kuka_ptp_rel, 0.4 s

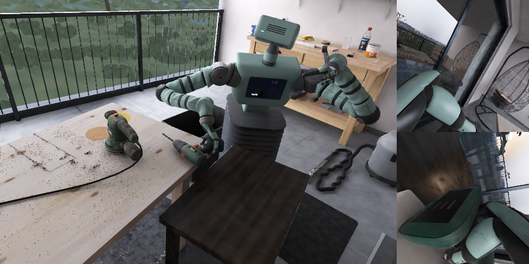R joints 16 70 -9 139 61 -77 26, 459 -284 779, 31 -31 -90, 71 70 1, 48, tips 13 8 105, 18 70 106, 4 68 105. L joints 75 53 -10 138 74 -94 150, 494 71 1157, 34 -91 -22, -94 -32 -13, 81, tips 13 10 103, 18 -89 104, 3 -89 105. Torso joints 124. Camera 1412 -335 1434, -86 1 -51, -3 100 7

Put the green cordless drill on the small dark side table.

R: PTP_REL {A1 -0.07, A2 0.01, A3 0.06, A4 0.01, A5 0.00, A6 0.05, A7 -0.03}
R: GRIP(41.7)
R: SET_thumb({thumb_x 0.0, thumb_y 5.0, thumb_z 0.0})
R: SET_index({index_x 0.0, index_y 0.3, index_z -0.5})
R: SET_middle({middle_x 0.0, middle_y 2.8, middle_z 0.2})
L: PTP_REL {A1 0.06, A2 0.00, A3 -0.04, A4 0.02, A5 0.01, A6 -0.06, A7 0.07}
